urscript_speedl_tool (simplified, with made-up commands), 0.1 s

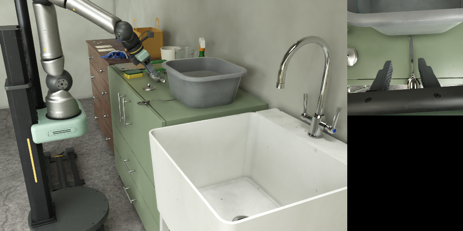R -93 375 1396, 49 84 25, 44 1 -90, 44. Base. Camera 1376, 0 39 92, 100 0 0

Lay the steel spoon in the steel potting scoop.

speedl(in_tool([-0.087, 0.048, 0.016, -0.02, 0.21, -0.02]), a=5)
rq_move(153)
set_base([0.000, 0.000, 0.00])
